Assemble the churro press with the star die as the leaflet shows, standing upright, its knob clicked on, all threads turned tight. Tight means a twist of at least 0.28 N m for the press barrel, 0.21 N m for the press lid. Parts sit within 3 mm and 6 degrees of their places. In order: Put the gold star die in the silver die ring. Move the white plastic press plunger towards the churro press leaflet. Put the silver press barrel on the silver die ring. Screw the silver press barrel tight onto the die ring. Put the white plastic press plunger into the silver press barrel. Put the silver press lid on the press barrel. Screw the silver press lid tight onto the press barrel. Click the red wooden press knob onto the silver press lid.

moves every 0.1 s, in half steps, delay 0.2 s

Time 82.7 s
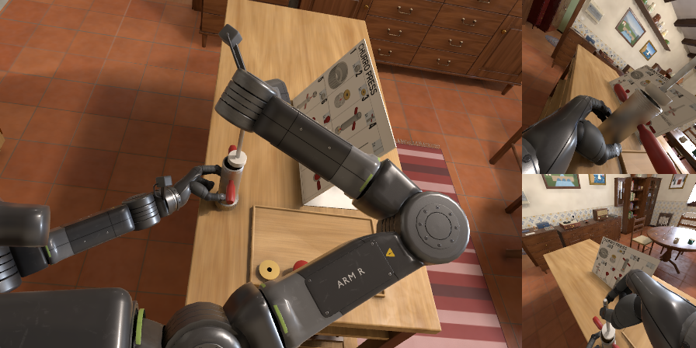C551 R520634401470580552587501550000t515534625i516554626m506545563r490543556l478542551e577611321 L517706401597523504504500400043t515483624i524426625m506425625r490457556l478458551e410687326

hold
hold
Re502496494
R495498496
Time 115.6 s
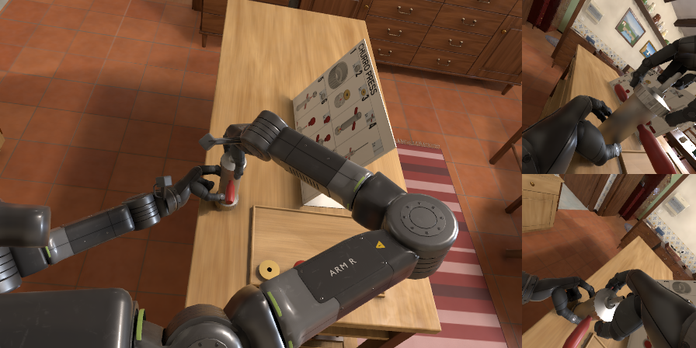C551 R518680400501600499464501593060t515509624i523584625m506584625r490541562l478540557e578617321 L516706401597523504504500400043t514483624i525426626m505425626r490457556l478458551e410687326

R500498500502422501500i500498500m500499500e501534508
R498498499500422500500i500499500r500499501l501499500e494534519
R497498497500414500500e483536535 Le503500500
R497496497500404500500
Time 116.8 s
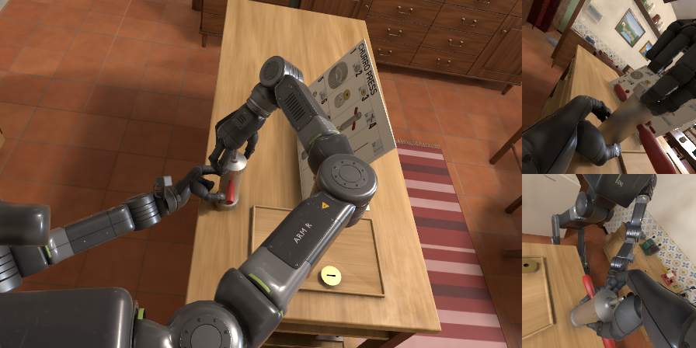C551 R518680401499600500437500422058t515510624i524583625m506583625r490540564l479539558e553627350 L517706401597523504504500400043t514483624i523426626m505425626r490457556l478458551e410687326

R500496497500396497500e444454528
R501494498501416498500e459454517
R501496498500448497500
R501498498501478498500
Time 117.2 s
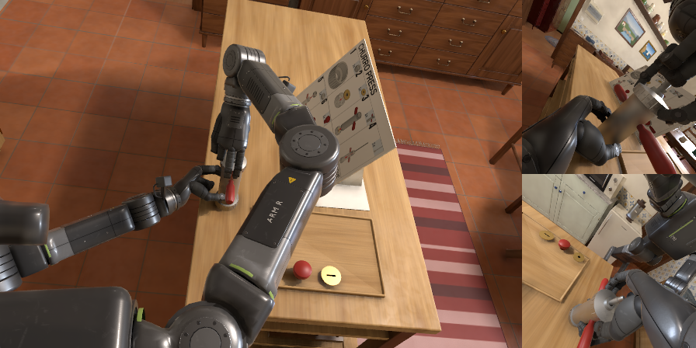C551 R518680401499600499506499400059t515509624i524583625m506583625r490540564l479539558e541621357 L516706401597523504504500400043t514483624i523426626m505425626r490457556l478458551e410687326

R500500497501494498500
hold
hold
R498496499500502500500i500497500m500496500r500500502l500500502
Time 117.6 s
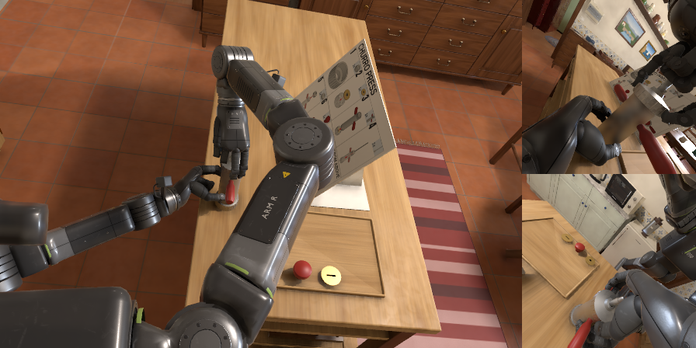C551 R518680401500600500516500401059t515509624i524583625m506583625r490540564l479539558e540620357 L517706401597523504504500400043t514483624i523426626m505425626r490457556l478458551e410687326

R498496499500508500500i500495500m500495500
R498498499500526500500m500495500
R500498497501546498500i499499500m500501500e511500494
R500498497501574498500t501519498i499493499m500492498r500500498l500500499
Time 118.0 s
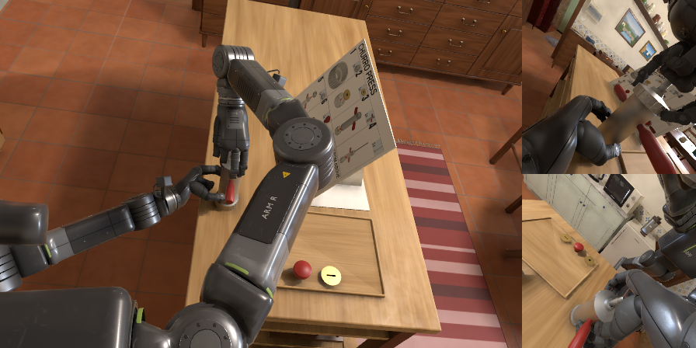C551 R518680401500600499512499401057t515509624i524580626m506581626r490540566l479539560e540620357 L516706401597523504504500400043t514483624i523426626m505425626r490457556l478458551e410687326

R498498499500596500500t503536493i498484497m500483495r500500497l501500497
R498498499500608500500t505547485i498477495m499476492e561506463
R500496497500610500500t505546486r500500497l501501497
R498496496502610501500t505546485i497475495m499474492r500500497l501500497
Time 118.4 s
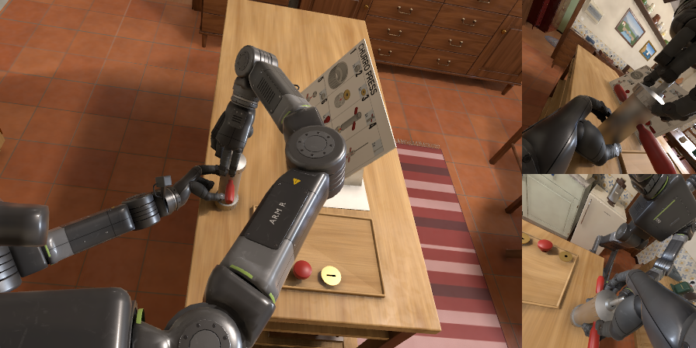C551 R518680401501600499449500414052t515513624i524579625m506581625r491540564l479539558e549622353 L516706401597523504504500400043t514483624i523426626m505425626r490457556l478458551e410687326

R497496497502612501500e585498433
R498496499503610500500t504543486i497477495m500476493r499500497l500500498
R498498499501610498500t503539489i498479496m500479494l500500498
R500498497503610500500t502534492i498482497m500482496r500501497l500500498e565492422
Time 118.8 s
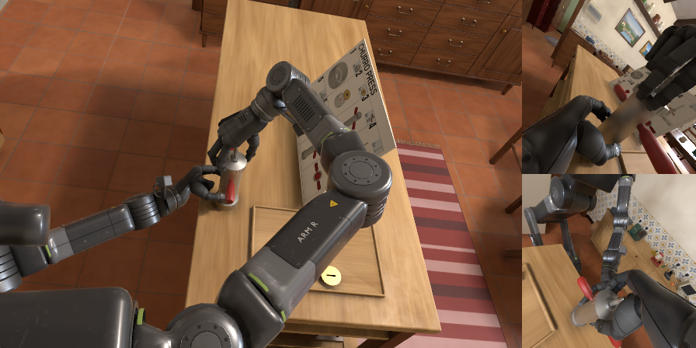C551 R518680401501600499403501474052t515513624i524579625m505580625r490540560l480539555e565621340 L517706401597523504504500400043t515483624i523425626m505425626r490457556l478458551e410687326

R500498497503608500500t502530493i498484497m500483496l500501498
R500498497503596500500t502527495i498486498m500485497r500501498 Lt504454482m501523491
R498498499503588500500t501525496
R498498499501580498500r499501499l500501499e519484463
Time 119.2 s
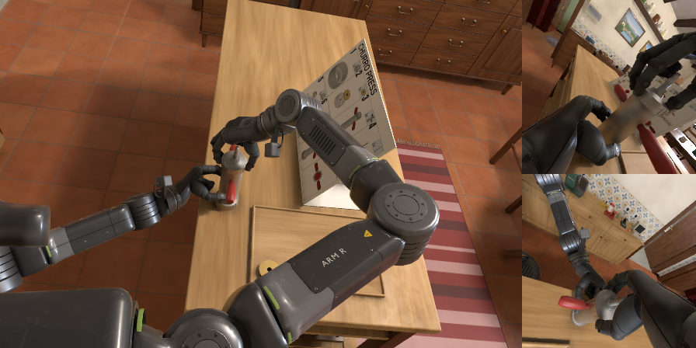C551 R518680401500600499411501546052t515513624i524580625m506581625r490541558l479540552e576619325 L517706401597523504504500400043t514483624i523426626m505425626r490457556l478458551e410687326

R500498497500576500500t501528495i498485498m500484496e511494478
R498500496500574500500t502534492i498483497m500482495r500501499l500501499e508510488
R500500497500576500500t503541489i498479496m500479494r500501499e505524497
R498498499500582497500t504545486i498477495m500476493
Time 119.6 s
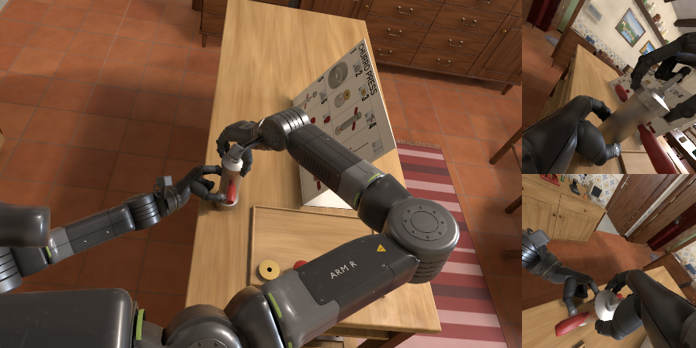C551 R518680400500600499448500585053t515512625i524579625m506580625r490542557l478541551e579619320 L517706401597523504504500400043t514483624i524426626m507425625r490457556l478458551e410687326

R498498499500588497500t504545485m500476492
R498498499500596497500t503544486r500501500
R498498499500602500500t503541488i497479495m499478493
R498498499500610500500t503537490i497481496m499480494
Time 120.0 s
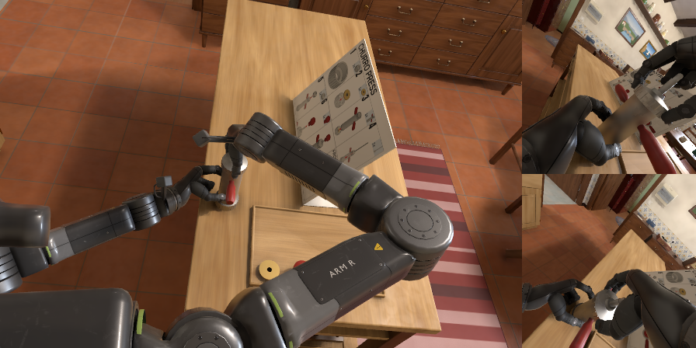C551 R518680400500600500505500600052t515513624i525579625m507580625r490543556l478541551e576619325 L517706401597523504504500400043t514483624i524426626m507425625r490457556l478458551e410687326

R498500499500610500500t502532493i497484497m499483496
R498500499498610499500t502527495i498487498m500486497e425486578
R500498497498610499500t501524496i498488498m500487497
R500498497500612497500t501523496i498489498
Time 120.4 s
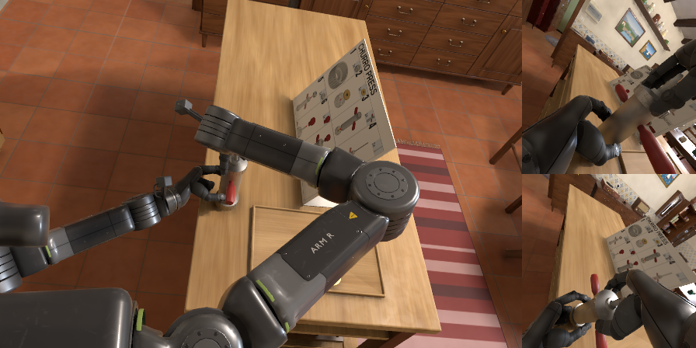C551 R518681401499600500573501569052t515512625i525579625m506580626r490543556l478541551e564616340 L517706401597523504504500400043t514483624i524426626m507425625r490457556l478458551e410687326

R500500497500610497500t501525496i498488499m500486497e427492553
R498498496498594499500t502534492i498484497m500482495e433474540
R498498496498572499500t504543487i497478496m499477493e448472526
R500498497500544500500t504547484i497476494m499475492
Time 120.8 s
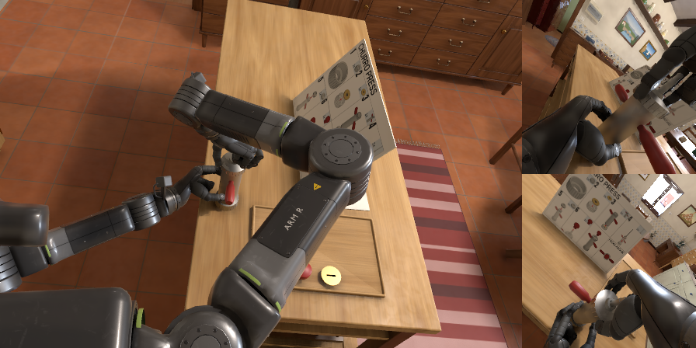C551 R518681401500600500600500501053t515512624i524579625m507580626r490543556l478541551e550614351 L516706401597523504504500400043t514484624i524426626m507425625r490457556l478458551e410687326

R500498497500520500500t504547485i497476495m499476492
Rt504545486i497477495
Rt503542488i497479496m500478494
Rt502536491i498482497m500481495
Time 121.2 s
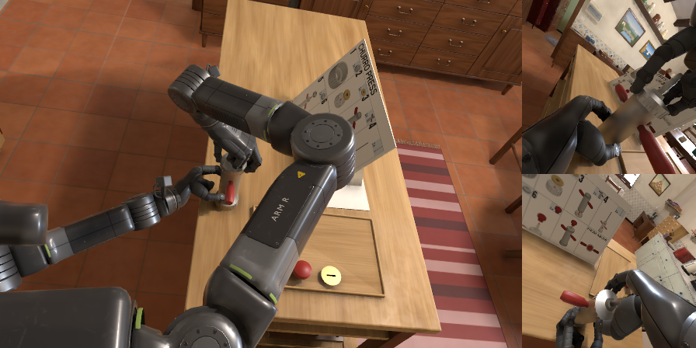C551 R518681401500600500598500481052t515513625i524579625m506580625r490543556l478541551e546613353 L517706401597523504504500400043t514484624i524426626m507425625r490457556l478458551e410687326

Rt501523496i499489498m500488497
R498498499501496498500t500506500i500497500m500497500
R498498499501490498500t500499500i500501500m500501500
R498498496500472500500
R498498496500452500500t499499500i500502500m500502500
R500496497500426500500t499499500i499502500m500503500
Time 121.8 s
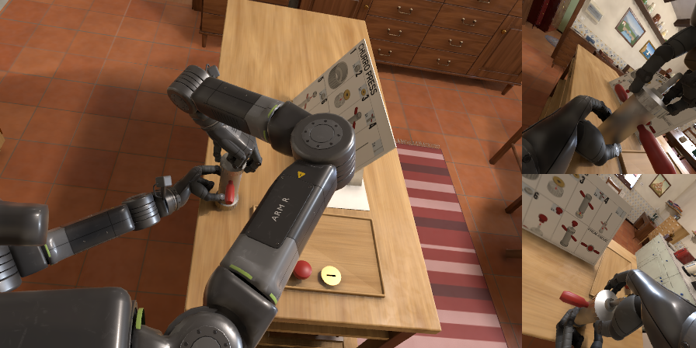C551 R518681401500600500599500485056t516510625i525580625m506581626r490543556l478541551e547612352 L516706401597523504504500400043t514483624i524426626m507425625r490457556l478458551e410687326

R498496499500408500500t499495500i499505500m500505500r500499502l500499501e553488461
R498496499500400500500t499498500m500502500r500500504l501497503
R497498497500398500500t499501500i500501500m500499500r500498506l501498505
R498498496502398501500t500503500i500498500r500499503e572510435 Lt505454482
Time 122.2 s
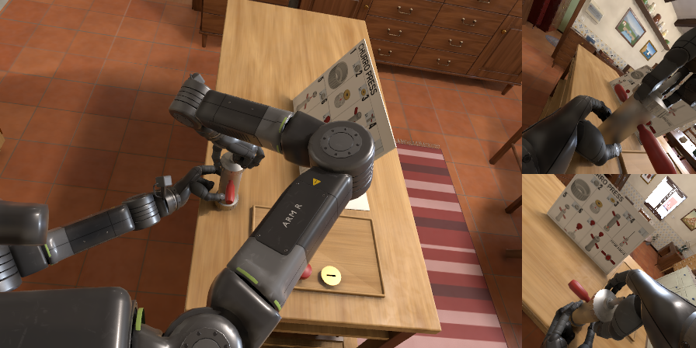C551 R518681401500600499592500538063t515507625i524584626m506585626r490542557l478541551e557611345 L516706401597523504504500400043t514483624i524426626m507425625r490457556l478458551e410687326

R498496499502406501500t500503500r500497504l500500502
R498496499502422501500t500502500r500498503l500500502
R498496499502446501500r500499503
R497496497502472501500t500501500r500500502l500500502
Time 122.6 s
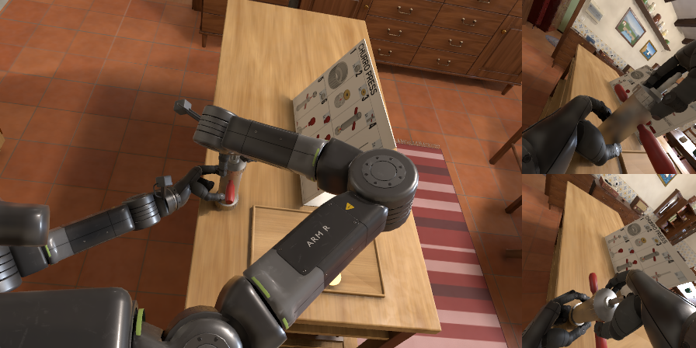C551 R518681401500600499547500588060t515509625i524583625m506583626r490540563l479539556e569613333 L516706401597523504504500400043t515483624i524426626m507425625r490457556l478458551e410687326

Rl500500502
R498498499500500500500r500501501
R498498499
Rl501500501
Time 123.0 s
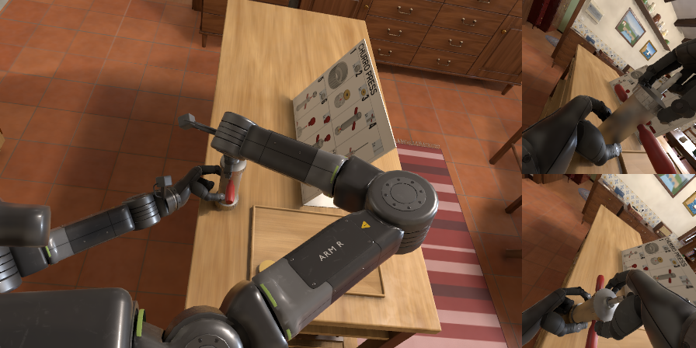C551 R518681401500600500530500595059t515510625i524583625m506583626r490540565l478539558e572615330 L516706401597523504504500400043t515483624i524426626m507425625r490457556l478458551e410687326

hold
Rt500503500i500496500m500496500
R497498497500502500500t500509500i500495500m500495500
R497498497500508500500t500504500i500500499m500494500
R497498497500524500500t501511499i499495500m500494499l500500499
R500498497500540500500t503529494i499485498m500486495r500500497l500500498e474486527
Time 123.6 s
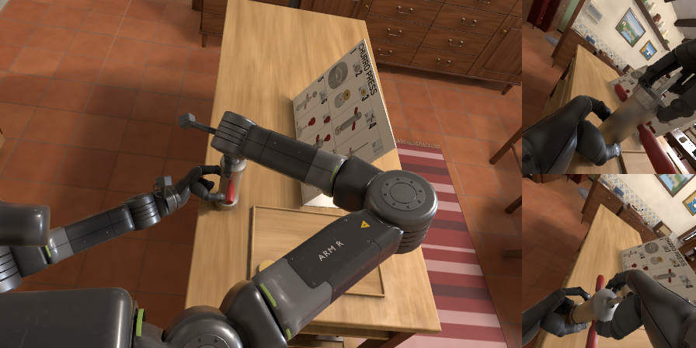C551 R518681401500600500532500595055t515511625i524582626m506581626r490541566l479539559e571614331 L516706401597523504504500400043t515483624i524426626m507425625r490457556l478458551e410687326

R498498499500560500500t505544486i498477496m500478492l500500497
R498496499501570498500t505545485i498476495m500477492r500500497
R497496497500568497500t505547484i497474495m499475493r500500497l501501497
R498496499500558497500e456490539
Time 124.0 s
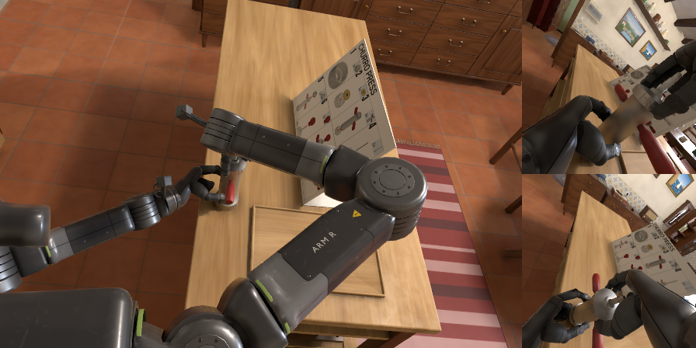C551 R518681401499600500560501580052t515513624i524581625m506580625r490540563l479539557e564612338 L516706401597523504504500400043t515483624i524426626m507425625r490457556l478458551e410687326

R500496497500548500500t507546484i497475495r500500497l501501498
R500496497500538500500t509544486i497477496m500477493r500500497l500500498
R500498497500528500500t510539489i497480497m500479494l500500498
R497498497501520498500t511535491i497483497m499482495r499501497l500500498
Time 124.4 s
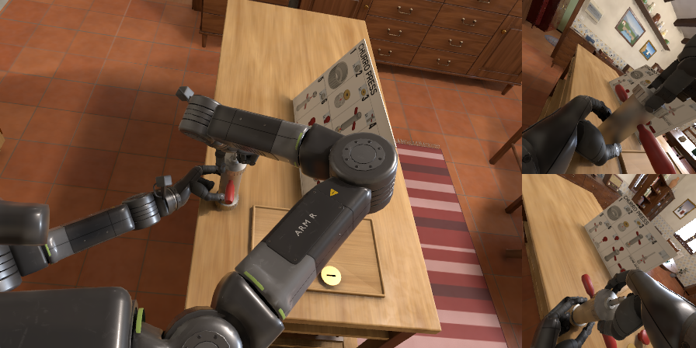C551 R518681401500600500586500551052t510513624i525580625m506580626r491540560l479540554e558611344 L517706401597523503503500400043t514483624i524426626m507425626r490457556l478458551e410687327

Rt511532493i498485498m499483496l500501498
Rt511529494i498486498m499485496
Rt511528494r500501499l500501499 Lt506454482m498523491
Rt510529494i497486498
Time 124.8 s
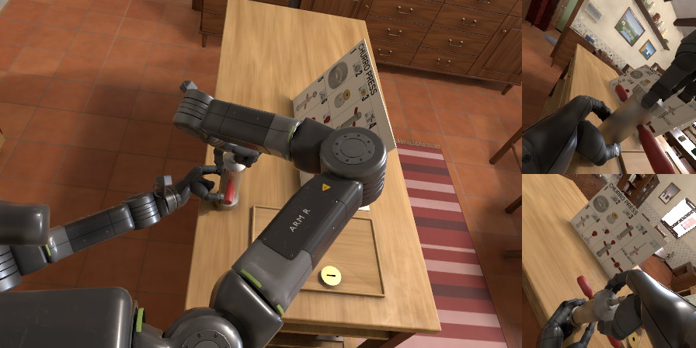C551 R518681401500600500591500542052t512513624i525580626m507580626r490541557l479541552e556611346 L517706401597523503503500400043t514483624i524426626m507425626r490457556l478458551e410686327

Rt510535492i497483497m499482495r500502499l500501500
R498496499500508500500t510542488i497479496m499478493
R498496499500516500500t511544487i497478496
R498496499500516500500
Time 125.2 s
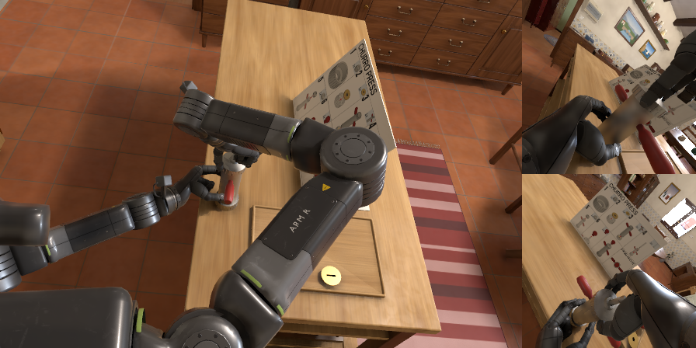C551 R518681401500600500591500542053t513512624i525580626m507580626r490543556l478542551e556611346 L517706401597523503503500400043t514483624i524426626m506425626r490457556l478458551e410686327

Rt511543487m498478493
Rt511542488i497479496
Rt512541488i497480496m499479494
Rt512540489m499480494
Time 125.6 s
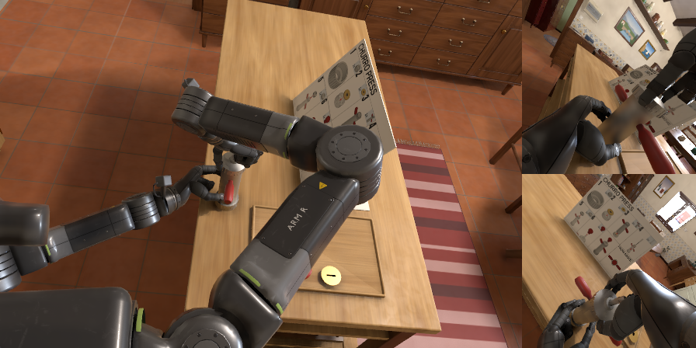C551 R518681401500600500593500536052t513512624i525580626m506580625r490543556l478542551e555611347 L517706401597523503503500400043t514483624i524426626m506425626r490457556l478458551e410686327

Rt507527495i498487498m500487497
R498496499500504500500t501507500i500497500m500497500
R498492499t499500500i500501500m500501500
R497474497500500500500t500499500i500502500m499501500
